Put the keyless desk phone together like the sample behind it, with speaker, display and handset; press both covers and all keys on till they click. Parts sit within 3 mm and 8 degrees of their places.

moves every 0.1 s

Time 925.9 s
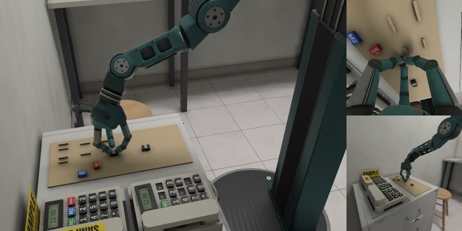C536 R454665443500600500565500576014t500484652i510506650m484509652e521575470

R500493500
R501484500500498500500
R504473498500490500500
R508466495500482500500
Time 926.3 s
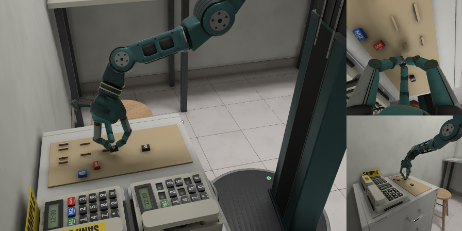C536 R454658443500600500560500580014t500484652i511506650m484509653e525578472

R511473493500474500500
R513485492500469500500
R513494492500468499500
R513498491500468499500
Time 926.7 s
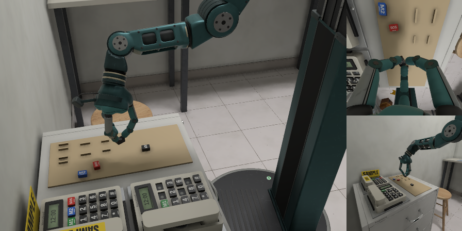C536 R460650439499600500520500598014t500484652i511506650m484509653e526578472

R513500491500467499500
R513500492500467499500
R513500492499468500500
R514500492500468500500
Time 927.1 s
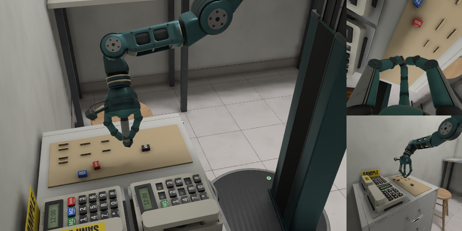C536 R466650435500600500471500596014t500484652i511506650m484509653e522575469

R514500491500467500500
R513500491500468499500
R513500492500468499500
R513499492500468500500
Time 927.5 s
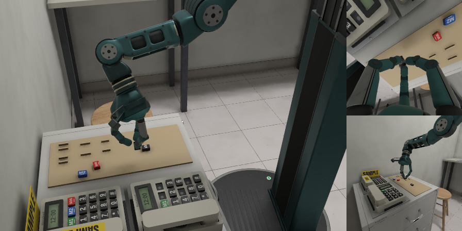C536 R472650431500600500428500570014t500484652i511506650m484509653e518571465

R514500491500468500500
R513500491500467500500
R513500491500467500500
R512500490500468501500
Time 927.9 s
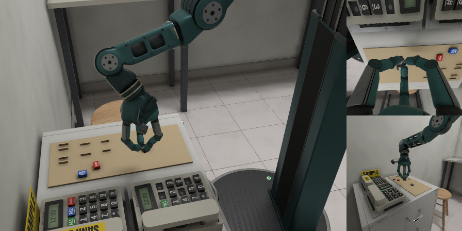C536 R477650427500600499404500526014t500484652i511506650m484509653e516568458

R509500489500468503500
R507500487499468504500
R506501486499468504500
R505502485499468505500
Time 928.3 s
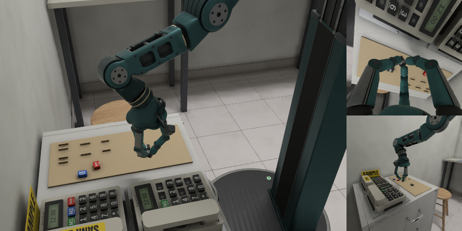C536 R481650422495600497403495478014t500484652i511506650m484509653e518567451

R506501485499468505500
R508501486499468505500
R509500488499468504500
R511500489500468503500
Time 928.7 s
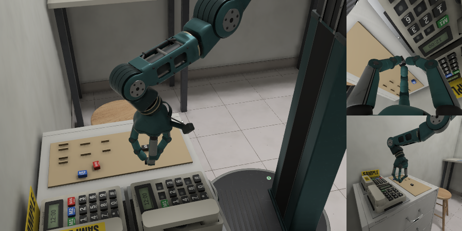C536 R483651416490599493421488439014t500484652i511506650m484509653e525569447

R513500490502468503500
R513499490502468502500
R515499492503468501500
R517499493504468501500
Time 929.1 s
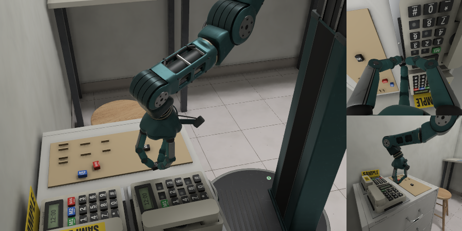C536 R489650411492599491466488407014t500484652i511506650m484509653e533573445

R519499495504468500500
R520499498505468499500
R522499500506468499500
R523500500506469498500
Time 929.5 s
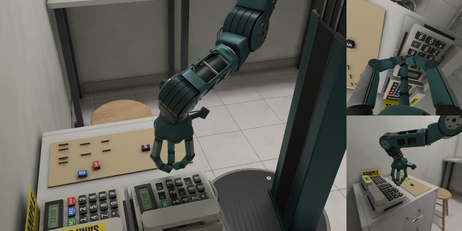C536 R498650410496600496514496401014t500484652i511506650m484509653e542578446

R521500499504468498500
R519500497503468499500
R516502496502469499500
R513505494501472499500
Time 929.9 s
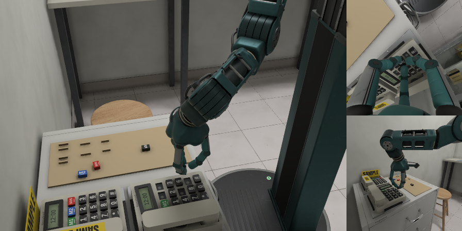C536 R507650409500600500559500419014t500484652i511506650m484509653e550582450

R508510496500482500500
R504514498499492500500
R501511499
hold
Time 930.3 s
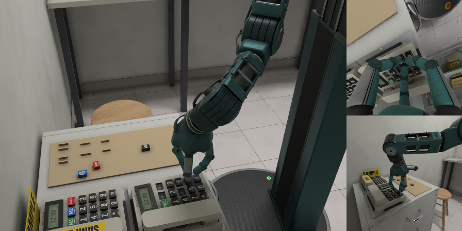C536 R509655407500600500572500431014t500484652i511506650m484509653e553583452

R500500500500500500500
hold
R500500501
R499502501500500498500
R499503500501500495500
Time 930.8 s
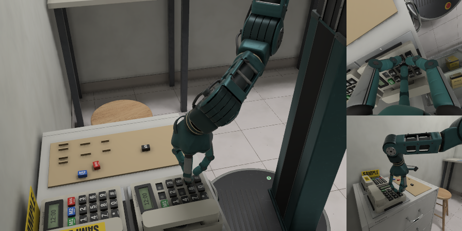C536 R509655407501600500572499431014t500484652i511506650m484509653e552583452

R499504500
R499504500
R500503500
R500502500
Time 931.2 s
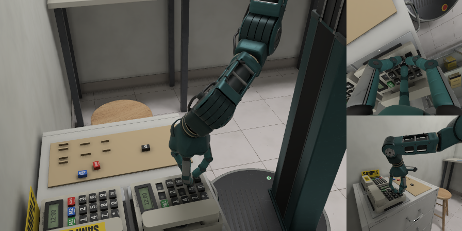C536 R509657407505600501572497431014t500484652i511506650m484509653e551582450

Rt500501499i502501501m502499498
Rt500496500i506504502m499501499
Rt500493500i509505502m496502500
hold
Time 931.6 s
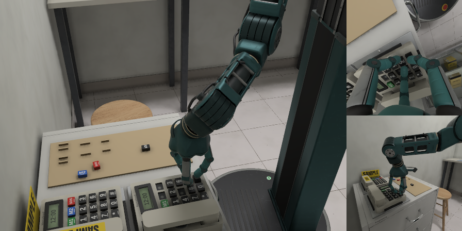C536 R509657407505600501572497431021t500481652i516509652m483510652e551582450

Rm497502501
hold
hold
R500498500
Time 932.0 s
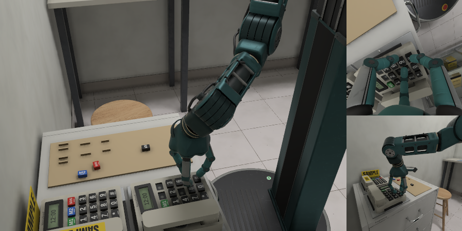C536 R509657407504600501572497431029t500477652i520511652m481511653e551582450

R500496500t500502500i498499500m503498500
R498497499500500501500t500504500i496498500m505497500
R496499499500500502500i496498500
R495500499499500503500t500504501i496498500m505497500
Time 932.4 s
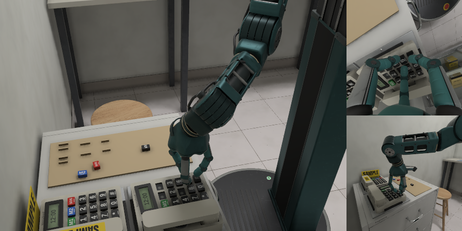C536 R508656407502600500572499431020t500481652i516509652m485509653e551582450

R496501499499500503500t500504501i496498500m505497500
R498500499t500505500i496497500m505497500
R499500499t500506500i496497500m505497500
R500502500t500506500i495497500m505497500
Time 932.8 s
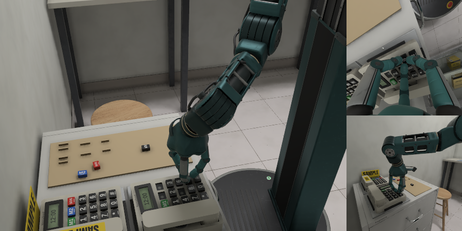C536 R507656407500600500572500431008t500488653i512507653m491505653e551582450

R500504500t500506500i495497500m505497500
R500505500t500506500i495497500m505497500
R500505501t500505500i495497500
R500507501t500503498i497498498m504498498
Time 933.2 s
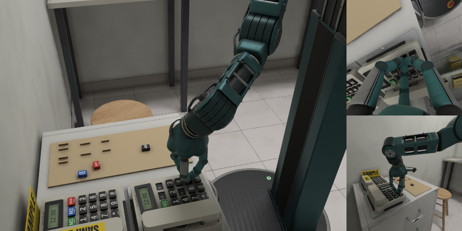C536 R507657406500600499572500431000t500492654i508505654m494504654e551582450

R500508501t500507497i493496496m507496496
hold
hold
hold
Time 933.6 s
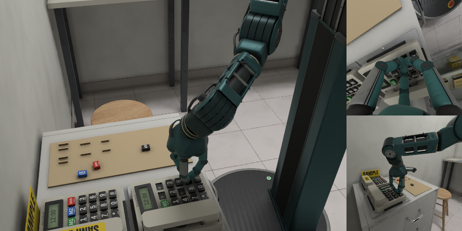C536 R506657406500600500572500431000t500493653i507504653m494503653e550582449

R501499501
R499490504t500501498i498499498m502499498
R488484515496495499500t500492499i506503499m493504499
R477484531492490499500t500486499i511507500m488507499
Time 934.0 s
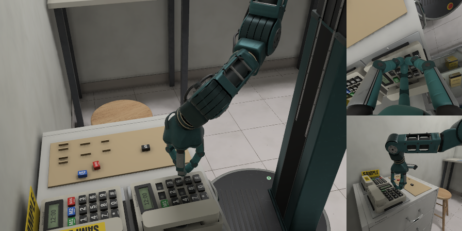C536 R503653411501600496576496435006t500488652i510506652m491505652e552584454

R469490543489486499500t500487500i511506500m488507500
R464497548488484499500
R463500549488484500500
R463502547487484501500
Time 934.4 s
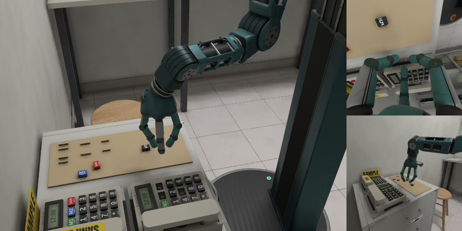C536 R490651429505598480587486453027t500478653i519511652m481511653e555589472

R466505544488485501500
R470508539490487502500
R480513526494492502500
R492515511498497501500
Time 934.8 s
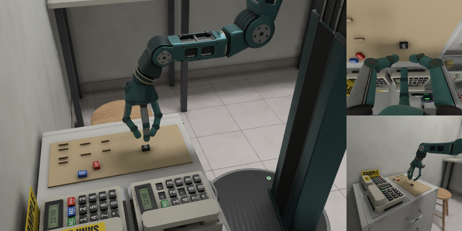C536 R478655446508594467595482473028t500477653i519511652m481511653e553589478

R499511502
R501504500500500501500
hold
hold
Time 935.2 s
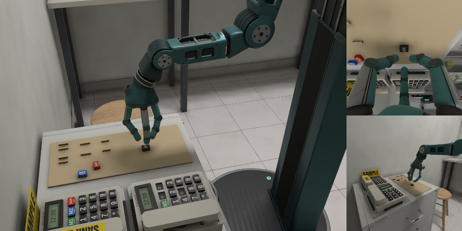C536 R478657446507594466595483473028t500477653i519511652m481511653e553589478

R500508500
R500516500
R500517500
R500513500
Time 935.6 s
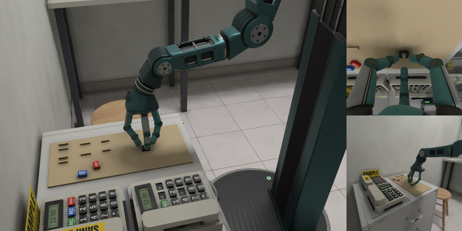C536 R478663446508594466595483473028t500477653i519511652m481511653e552589477

hold
R500501500
hold
Rt500505500i496498500m505497500
hold
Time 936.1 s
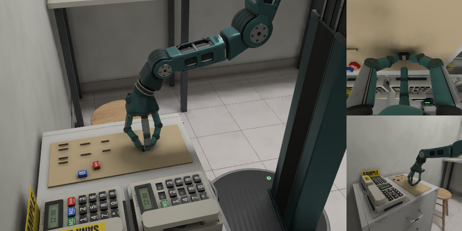C536 R478664446507594466595483473026t500479653i518511652m482511653e551588477

Rt500505500i496498500m505497500
Rm501499500
Rt500504498i496497498m505497497
Ri495497498
